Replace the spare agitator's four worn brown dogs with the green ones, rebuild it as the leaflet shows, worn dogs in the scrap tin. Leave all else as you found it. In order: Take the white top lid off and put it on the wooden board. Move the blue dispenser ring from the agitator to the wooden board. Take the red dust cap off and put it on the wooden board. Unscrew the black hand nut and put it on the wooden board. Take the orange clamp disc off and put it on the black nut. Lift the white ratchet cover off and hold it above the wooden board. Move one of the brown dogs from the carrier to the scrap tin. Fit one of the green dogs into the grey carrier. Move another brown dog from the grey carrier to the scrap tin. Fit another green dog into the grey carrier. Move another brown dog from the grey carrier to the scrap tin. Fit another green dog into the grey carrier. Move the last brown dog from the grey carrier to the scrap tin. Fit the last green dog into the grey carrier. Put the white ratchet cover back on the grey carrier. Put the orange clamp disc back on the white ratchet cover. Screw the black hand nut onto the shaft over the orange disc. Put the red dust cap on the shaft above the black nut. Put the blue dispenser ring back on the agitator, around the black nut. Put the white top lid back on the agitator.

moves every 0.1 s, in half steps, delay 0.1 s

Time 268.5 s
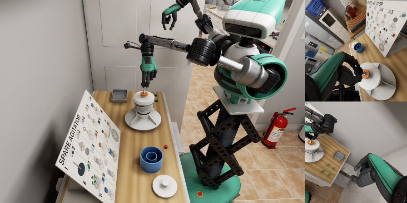C533 R525575559500600499400500491007t515531624i515562625m506544575r490540566l479539559e590576617 L497628478500600499503501600023t516474625i524434626m506436625r490458556l478458551e553568440

L504496496500614500500t502485496i498511497
L519498480500586500500
L538498462500552500500t502486496
L557498439500532500500
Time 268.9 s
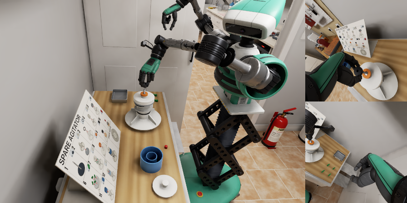C533 R525575558500600500400500491007t515531624i515562625m506544575r490540566l479539559e590576617 L501627474500600499560501580023t516473624i524434626m506436625r490458556l478458551e558561422

L571502427500528500500
L575512420499528499500
L574528421499528499500
L564552431499528499500
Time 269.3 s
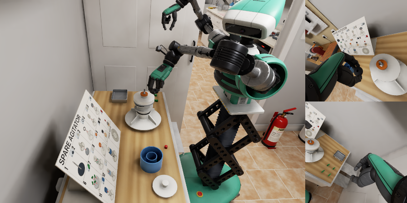C533 R525575558500600499400500491007t515531624i515562625m506544575r490540566l479539559e590576617 L515630459499600499575501566023t516473624i524434626m506436625r490458556l478458551e568560400

L553576443499528499500
L537594461499528499500
L525604474500528497500e513544463
L516610482499528499500
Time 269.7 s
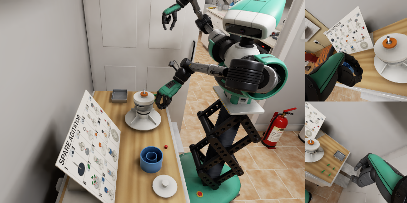C533 R525575558500600500400500491007t515531624i515562625m506544575r490540566l479539559e590576617 L524647450500600499587500550023t515473624i524434626m506436625r490458556l478458551e574569388

L514612485499528499500e501570473
Re499500499 L512612487500528500500e506592467
L508606486500528500500e516596466
L504592490500528500500e520580470
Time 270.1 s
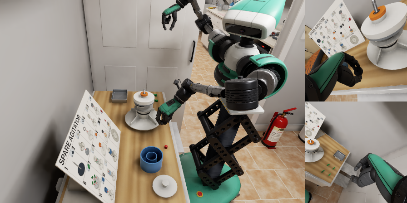C533 R525575559500600500400500491007t515531624i515562625m506544575r490540566l479539559e590576617 L526669447501600499595500532023t515473624i524434626m506436625r490458556l478458551e575584382

L504580493500528500500e522566477
L500560497499530501500e519548485
L499544499500528503500e519534488
L499532499501518501500e515524490
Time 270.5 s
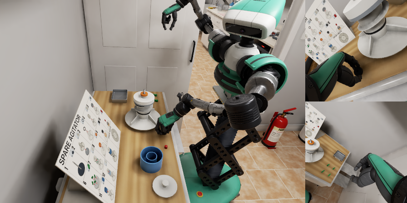C533 R525575558500600500400500491007t515531624i515562625m506544575r490540566l479539559e590576617 L526682447500600499599500512023t515473624i524434626m506436625r490458556l478458551e579595379

L499524499e508526497
L497512500500500500500t501488497i498510497
Lt501491498i499509497m500501499
Lt502490497
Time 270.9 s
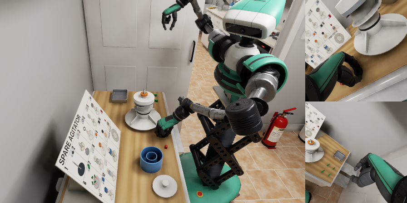C533 R525575558500600500400500491007t515531624i515562625m506544575r490540566l479539559e590576617 L526685447500600499600500509023t515474624i524435626m506436625r490458556l478458551e580598378

Lt502490498
Li498508498
hold
Lt501492499i499506499m500501500
L500498500t500497499i500502499
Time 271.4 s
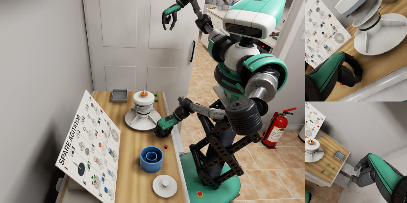C533 R525575558500600500400500491007t515531624i515562625m506544575r490540566l479539559e590576617 L526685447500600499600500509024t515474624i524434626m506436625r490458556l478458551e580598378

L500496500t500501500i501500500m500499500
L499496499t500502500i500499500m500499500
L499496499t500502500i500498500m500498500
L500496500t500502500i500498500m500497500
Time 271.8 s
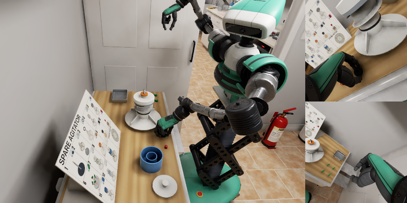C533 R525575558500600500400500491007t515531624i515562625m506544575r490540566l479539559e590576617 L526685447500600499600500509027t515476624i525433626m506434625r490458556l478458551e580598378

L501490501t500505500i500493500m500493500r500501501l500501501
L500466500t500510500i499488500m500488500r501503503l500500503
L499438501t500510500i499488500m500487500r500502506l501502505
L496410504l501501503e515462490
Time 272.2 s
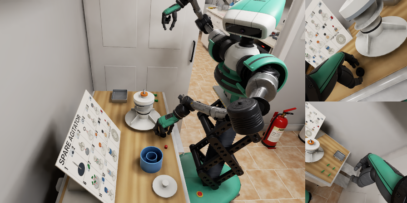C533 R525575558500600500400500491007t515531624i515562625m506544575r490540566l479539559e590576617 L526678447500600499600500509047t515484624i524422626m506423625r490460559l478459554e582595377

L495394509r500500503l501502505e512452493
L492382512r500500502e512448493
L489380515r500500502e507452498
L488380516r500500502l500500502e506456503
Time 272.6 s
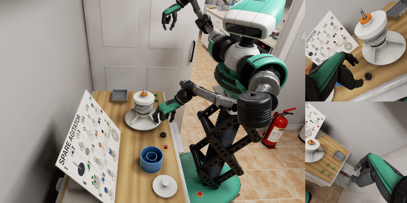C533 R525575558500600500400500491007t515531624i515562625m506544575r490540566l479539559e590576617 L525656449500600499600500509054t515488624i524419626m506419625r490460563l479461558e584586376

L482382519r500500502e499454504
L476388529501500499500r500500502e482450522
L462396541
L447424560
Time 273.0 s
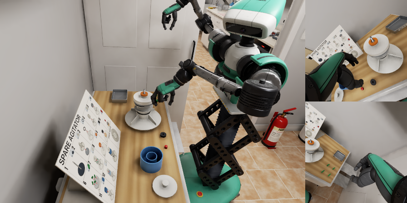C533 R525575558500600500400500491007t515531624i515562625m506544575r490540566l479539559e590576617 L520634454500600499600500509054t515488624i524419626m506419625r490460565l478461560e581577379

L430442575
L421474582
L421492582e428484586
L432512573
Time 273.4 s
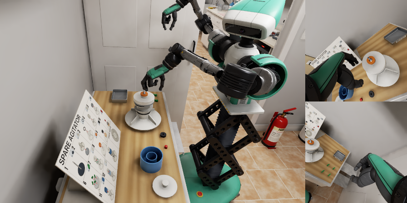C533 R525575559500600500400500491007t515531624i515562625m506544575r490540566l479539559e590576617 L505627469501600499600499509054t515488624i524419626m506419625r490460566l478461560e567572395

L445524558
L467542532
L485544510
L496534499
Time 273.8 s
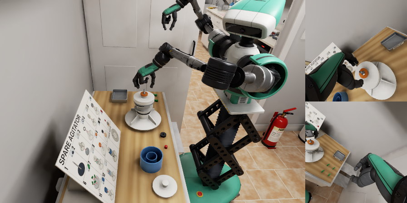C533 R525575559500600500400500491007t515531624i515562625m506544575r490540566l479539559e590576617 L497634478501600499600499509054t515488624i524419626m506419625r490460566l478461560e560574404

hold
hold
hold
L500514500501500501500t500497500i500503499m500502500
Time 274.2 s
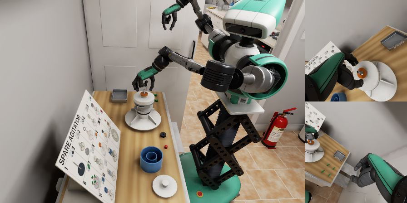C533 R525575558500600500400500491007t515531624i515562625m506544575r490540566l479539559e590576617 L497635478500600499600500509054t515488624i524419626m506419625r490460566l478461560e560575404

L501530499t500495500i500505499m500504500
L501538499i500505500m500504500e499508499
L500532497t500496500i500505500m500504500e497504503
L500518500t500496500i500504500m500504500e497504503
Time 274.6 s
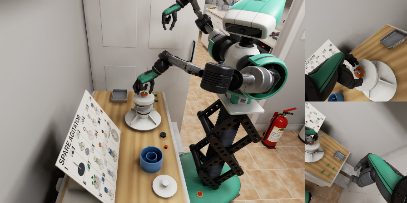C533 R525575558500600500400500491007t515531624i515562625m506544575r490540566l479539559e590576617 L497641477500600500600500509044t515483624i524424625m506423625r490460566l478461560e559577404

L500506500t500496500i500505500m500504500
Lt500496500i500504500m500504500
Lt500501500i500504500m500504500
Li500504500m500504500
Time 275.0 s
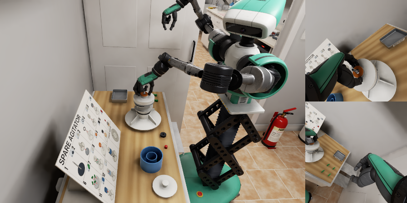C533 R525575559500600500400500491007t515531624i515562625m506544575r490540566l479539559e590575617 L497642478500600500600500509037t515480624i524430625m506428625r490460566l478461560e559577404

Li500504500m500504500
Li500504500m500504500
Li500499500m500504500
Lm500504500
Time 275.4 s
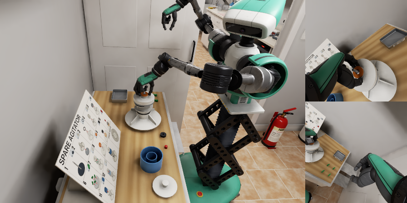C533 R525575558500600500400500491007t515531624i515562625m506544575r490540566l479539559e590575617 L497642477500600500600500509035t514483624i524432625m506432625r490460566l478461560e559577404

Lm500501500
L500496500t501494500i499503500l501500499
L500490500t501491499i499505499m500502499r500499498l501500497
L500486500t500493499m500502499r500500497
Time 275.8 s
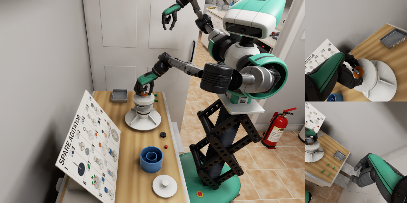C533 R525575558500600500400500491007t515531624i515562625m506544575r490540566l479539559e590575617 L497641477500600500600500509034t515481625i523432625m506432625r490460565l479461559e559577404

L501480499t500494499m500503499
L503468500t500493499m500504499r500500497l500500498
L501454501t500492499r500500497l500500498
L501450501l500500498
